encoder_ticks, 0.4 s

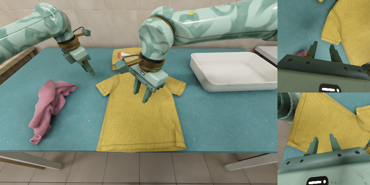R joints 129 20 -105 105 -90 81 104, 474 -7 120, -5 19 -98, 75 66 9, 38. L joints 105 42 -79 83 126 -109 34, 629 227 107, 9 -16 -98, -69 -73 5, 41. Torso joints 170. Base. Head 0 49. Camera 225 0 418, 66 0 -75, 0 -100 0
3515,2276,857,3241,1028,2970,3231,38,3248,2521,1149,2997,3481,811,2430,41,170,0,0,2048,2047,2603

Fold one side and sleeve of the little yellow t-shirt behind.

3518,2137,872,3247,1006,2970,3203,35,3268,2477,1089,2950,3474,809,2610,37,170,0,0,2048,2047,2603
